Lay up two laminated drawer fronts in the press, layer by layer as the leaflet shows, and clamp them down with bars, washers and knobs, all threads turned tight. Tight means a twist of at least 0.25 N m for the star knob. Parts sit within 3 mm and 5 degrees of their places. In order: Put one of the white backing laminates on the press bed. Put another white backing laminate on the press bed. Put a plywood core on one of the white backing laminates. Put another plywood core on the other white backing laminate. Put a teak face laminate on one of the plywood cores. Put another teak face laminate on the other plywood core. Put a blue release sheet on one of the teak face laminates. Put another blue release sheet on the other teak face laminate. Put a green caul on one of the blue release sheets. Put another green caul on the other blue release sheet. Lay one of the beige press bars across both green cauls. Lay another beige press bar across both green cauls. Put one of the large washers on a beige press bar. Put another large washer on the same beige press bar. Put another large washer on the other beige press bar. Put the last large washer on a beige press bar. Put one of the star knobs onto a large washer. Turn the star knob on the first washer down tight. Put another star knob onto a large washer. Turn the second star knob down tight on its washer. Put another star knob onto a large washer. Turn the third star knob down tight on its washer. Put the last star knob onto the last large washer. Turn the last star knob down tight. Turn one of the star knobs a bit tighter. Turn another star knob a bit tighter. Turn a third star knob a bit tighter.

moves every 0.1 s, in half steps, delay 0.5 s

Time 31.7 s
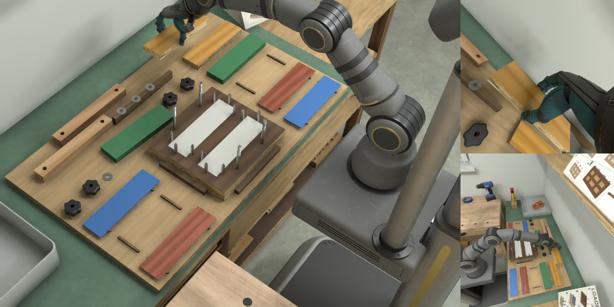C552 R479795573499600501419499558049t513509605i517570605m503570605e562726511

R543474367
R543490367
R540512370500502500500
R536538379
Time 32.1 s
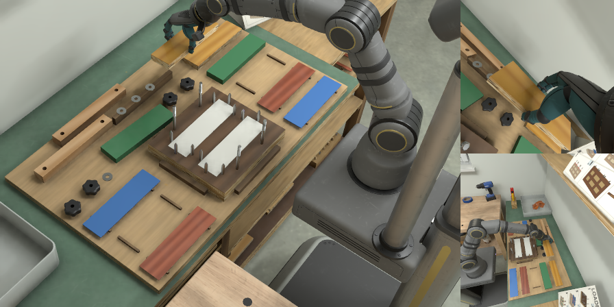C552 R485784554499600501419499559049t512509605i517570605m504571605e573715498

R527574411
R517602445
R509610473t504535490i500478496
R504600489
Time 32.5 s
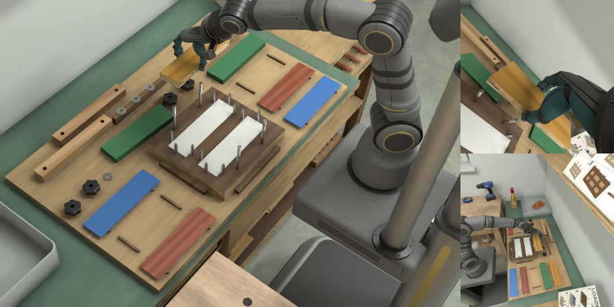C552 R492780532500600501420499560049t512509605i517570605m504571605e586710491

R503570496
R503540501
hold
R501504502
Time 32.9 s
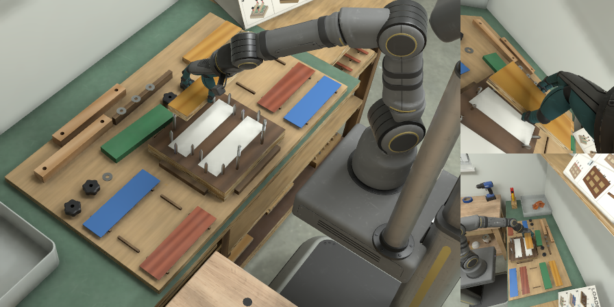C552 R496792518499600501420499560049t512509605i518570605m504571605e586710489

hold
hold
hold
R499506503503500496500
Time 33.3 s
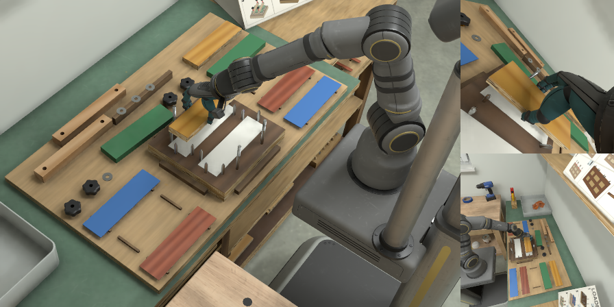C552 R496804517500600501420499560049t512509604i518570605m504571605e581711488

R497512504504502494500
R497518504
R499518503
R501518502
R501516502t505535491m499487498
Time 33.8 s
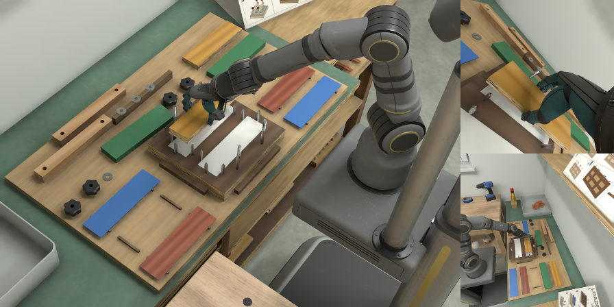C552 R496804517500600501420499560049t512509604i518570605m504571605e581711488

R501516502
R501518502
R501522502
R501528502
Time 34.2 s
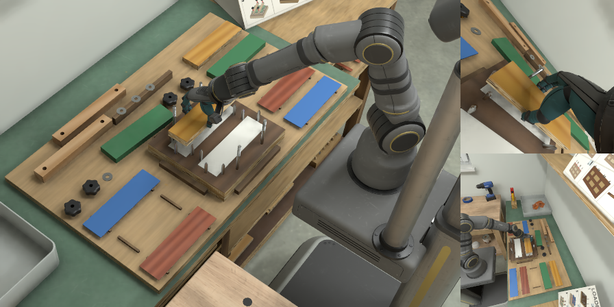C552 R496807517502600502421500561049t512509604i518570605m504571605e578712487

R501530502
R501532502
R501522502500500500500
hold
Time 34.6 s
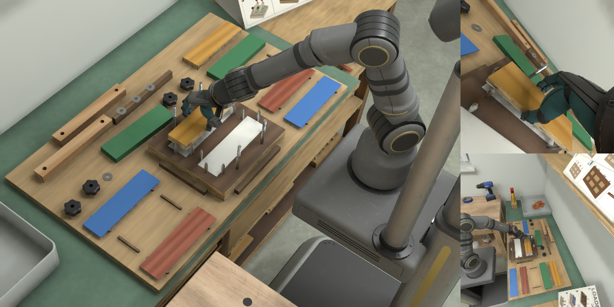C552 R496810517502600503421500561049t514509605i518570605m503570605e576713486

hold
hold
hold
hold
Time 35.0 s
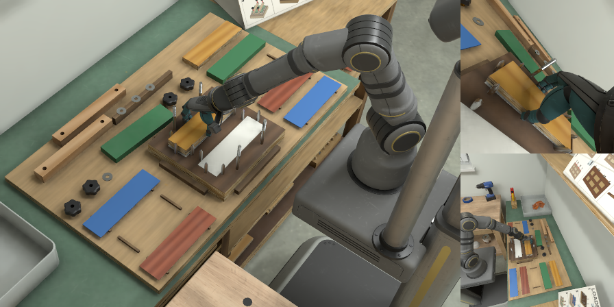C552 R496815517502600503421500561049t514509605i518570605m503570605e572715484

Rt501518498i499489499m500494499
R500498500t499500500i500499500m500499500
Rt500499500i500501500m500501500
R501496502t500499500i500502500m500502500
R501496502t501499500i500502500m500502500
R501490502t501498500i500503500m500503500
R501462502t500491499i500508500m500508500
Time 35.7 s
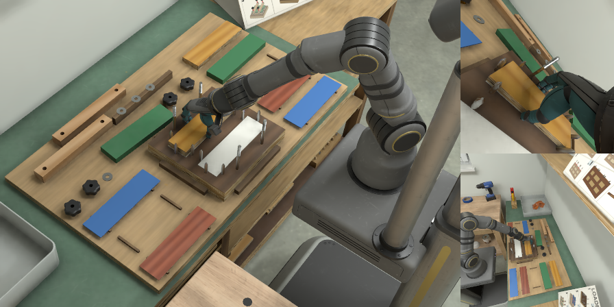C552 R496816517502600503421500561051t513507605i518571605m503571605e572715484

R501428502t500494500i500506500m500506500
R502394508t499497500i500503500m500502500
R503378519t499501500i500499500
R505396554
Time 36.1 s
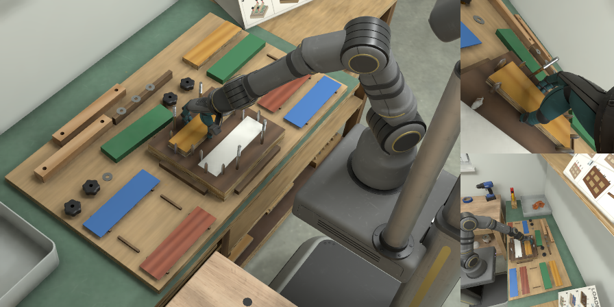C552 R496815517503600503421500561055t514505605i518573605m503573605e572715484

R507426590
R512470622498500501500t500501500
R513500637
R514524640
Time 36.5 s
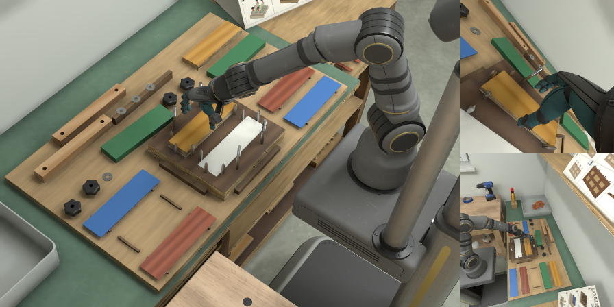C552 R496801518502600503421500561065t513500604i518578605m503578605e581711488

R513536641
R513544639
R513548639499498503500
R513548639
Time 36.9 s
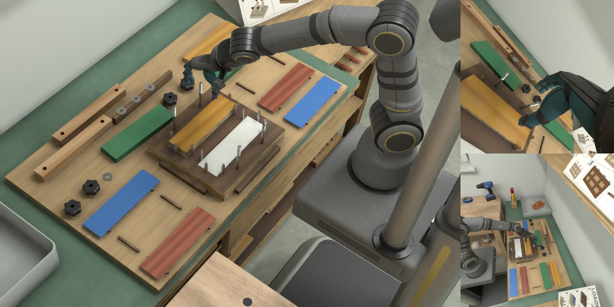C552 R497793534502600502421501561064t513501604i518577605m503577606e584711493

R513548639
R513546639
R513546639
R513546639499500503500
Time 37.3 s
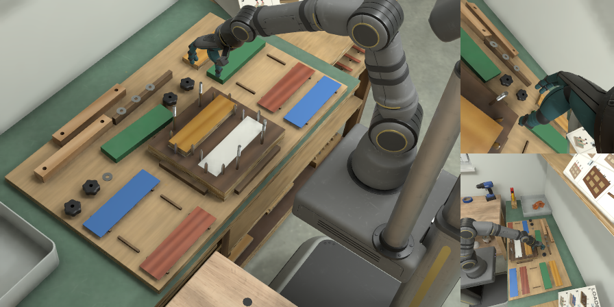C552 R499799557502600501421501561063t513501604i518577605m503577606e576714502

R513548634
R513548614
R510546591
R506534557
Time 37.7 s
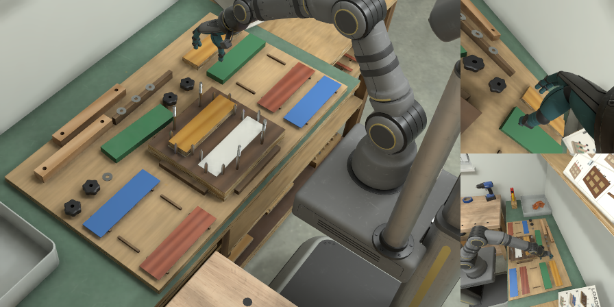C552 R501808582501600501420501560063t513501604i518577605m503577606e573722518

R503520532
R500508513
R500502504
hold
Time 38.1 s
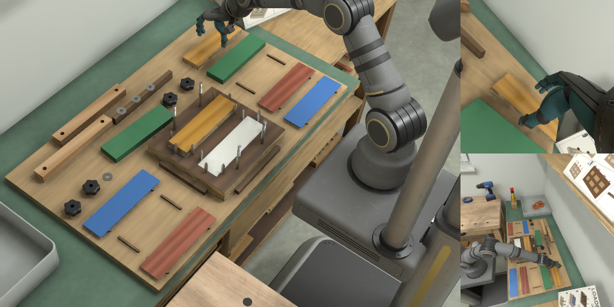C552 R503815599501600500420501560063t513501604i518577605m503577606e572734532

hold
hold
R500518500
R502536499
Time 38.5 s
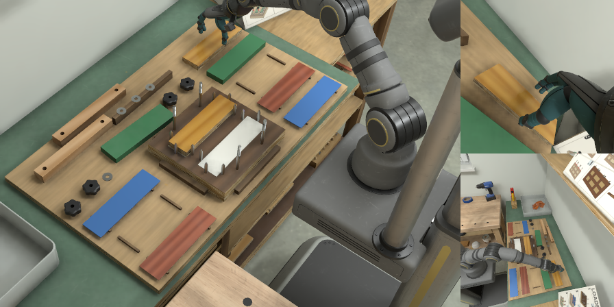C552 R504818603500600500420500560063t513501604i518577605m503577606e571738535

R502546499
R502538499
R500524500
hold
hold
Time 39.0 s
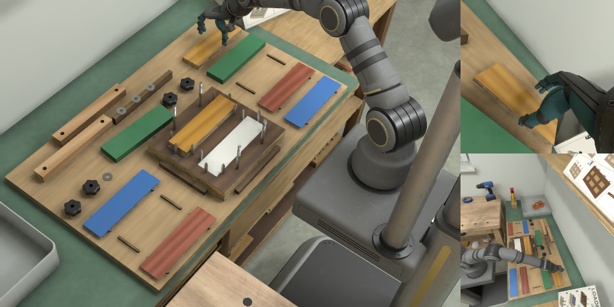C552 R504820603500600500420500560063t513501604i518577605m503577606e571739536

hold
hold
Rt500506500i500495500m500495500
hold
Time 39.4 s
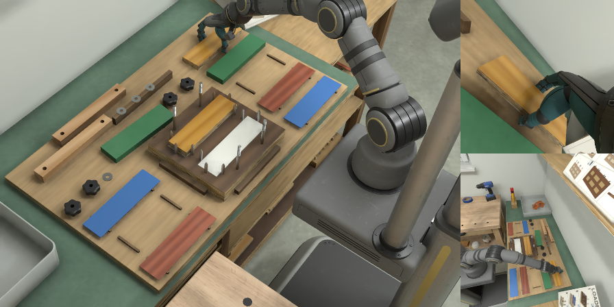C552 R504825603500600500420500560063t513501604i518577605m503577606e571741537

Rt500506500i500495500m500495500
Rt500505500i500495500m500495500
Rt500501500i500495500m500495500
Rt500501500i500499500m500500499
Rt500510500i499495500m500498499
Rt501520498i499490499m500496499
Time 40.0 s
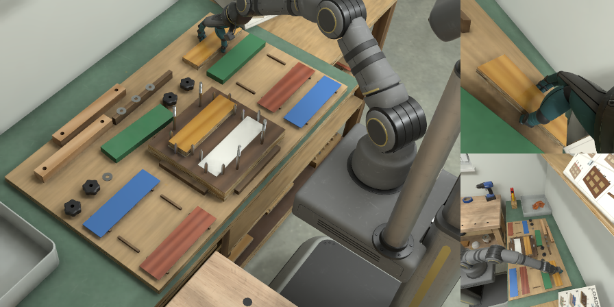C552 R504825603500600500420500560055t513506604i518573605m503573606e571741537

Rt501525497i499486499m500493499
Rt501523497
R500490500t501523496i500484498m501491499
R500474500
R500452500
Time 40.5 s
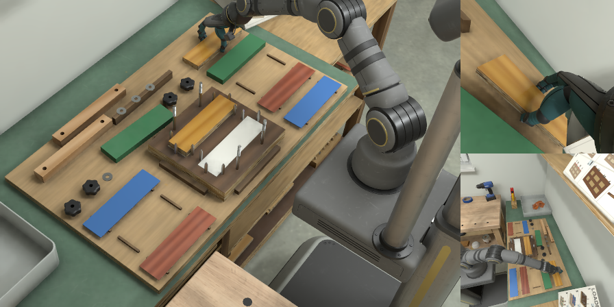C552 R504825603500600500420500560051t513508604i518571605m503571605e571741537

R500436500
R500440500
R500458500
hold
hold
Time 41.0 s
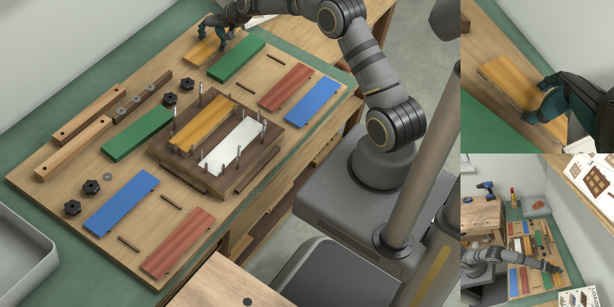C552 R504823603500600500420500560049t513509604i518570605m504571605e571740536

hold
hold
B498503500
B490513500
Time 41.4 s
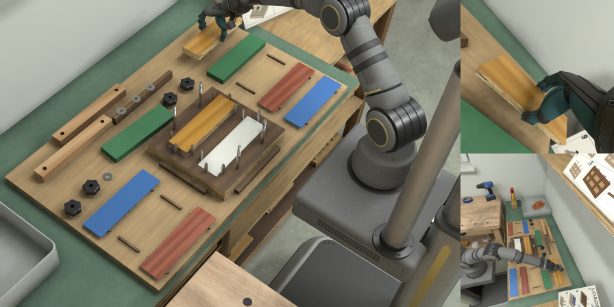C552 R504814603500600500420500560049t512509604i518570605m504571605e572736534

B480526500
R501494493500500500500t503523496i499485498m499491499 B473537501
B471540501
B474536501
B481525500
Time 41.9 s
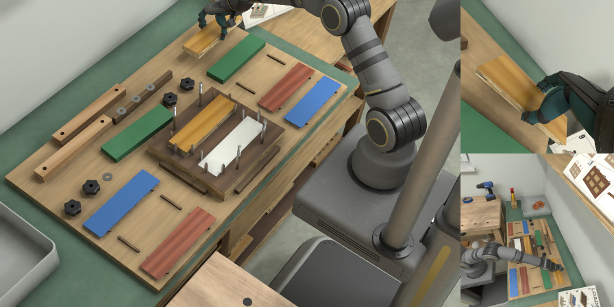C552 R504814603500600500420500560049t512509604i518570605m504571605e572736532

B490512500
R501502506
Rt500523496
hold
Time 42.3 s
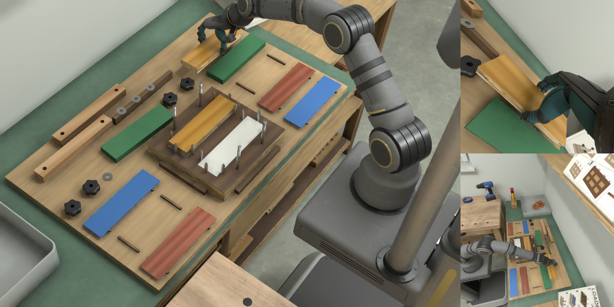C552 R503814584500600500420500560049t514508604i518570605m503571605e572736513

hold
hold
hold
R501466497
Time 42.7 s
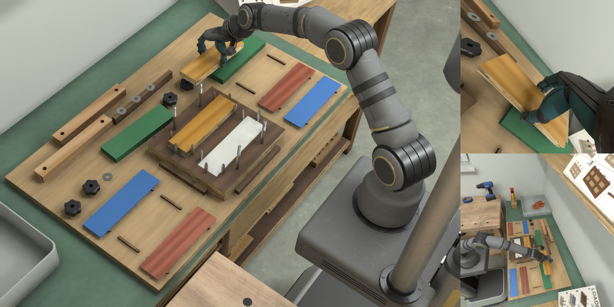C552 R504814578500600500420500560049t514508604i517570605m503570605e572736509

R502432495
R504394485
R506378472t499523496i500485498
R510376453
R513386431
